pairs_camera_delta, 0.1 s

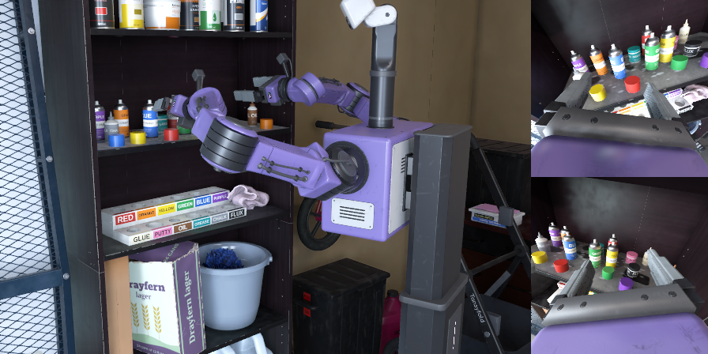R -52 -263 1765, -83 -9 55, 52 -49 70, 94. L -247 -174 1612, -52 -2 85, 81 29 50, 94. Base. Camera 1422, 0 -98 -22

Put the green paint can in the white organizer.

R: position x=+4 y=+0 z=+7 rotation rx=-11.1 ry=+2.0 rz=+7.1 | L: position x=+4 y=-37 z=-1 rotation rx=+12.0 ry=-0.7 rz=-11.7 | base forward=+0 left=+0 turn_left=+0.0
